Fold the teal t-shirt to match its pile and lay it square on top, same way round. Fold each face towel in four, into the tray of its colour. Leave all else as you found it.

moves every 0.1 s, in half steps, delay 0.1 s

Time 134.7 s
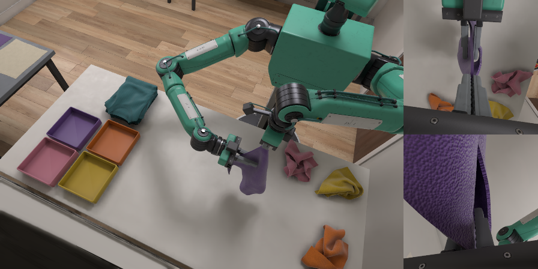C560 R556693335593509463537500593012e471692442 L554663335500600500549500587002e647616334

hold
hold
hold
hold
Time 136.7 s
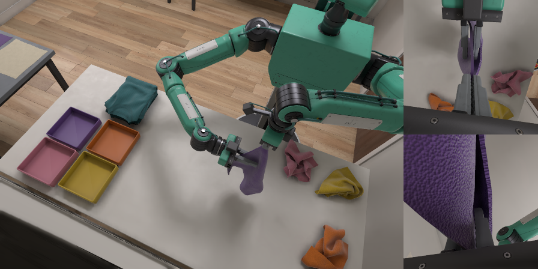C560 R556693335593509463537500593012e471692442 L554663335500600500549500587002e647616334

hold
hold
hold
hold
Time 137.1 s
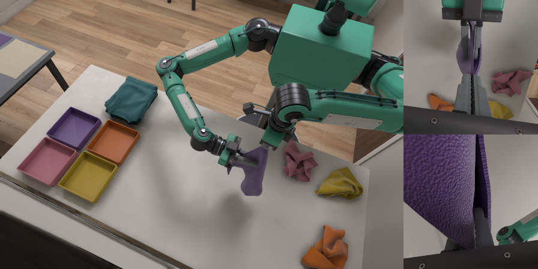C560 R556693335593509463537500593012e471692442 L554663335500600500549500587002e647616334

hold
hold
hold
R497512503
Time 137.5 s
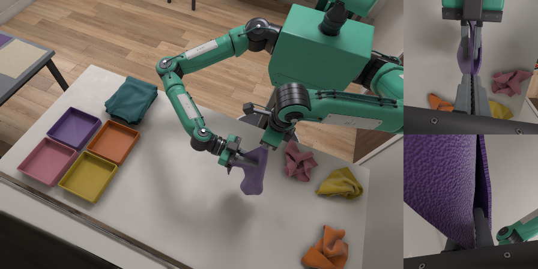C560 R556693335593509463537500593012e471692442 L554663335500600500549500587002e647616334

R492526506
R489532507
R491530508
R492532506
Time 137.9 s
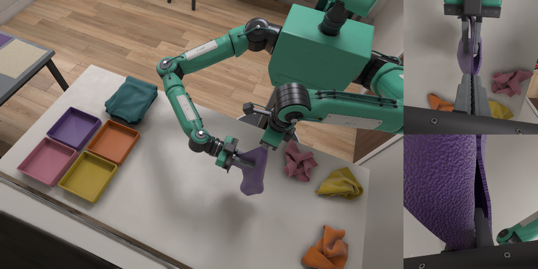C560 R554699336593508463537500593012e472695445 L554663335500600500549500587002e647616334

R492530506
R492530506
R491530508
R491530508
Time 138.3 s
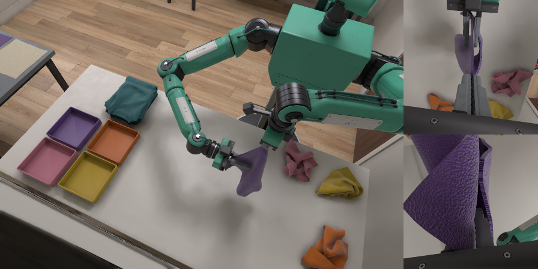C560 R551706338593508463537500593012e472698447 L554663335500600500549500587002e647616334

R490530505e501506502
R490530505e501504502
R492530506e503510503
R496518505e504510501
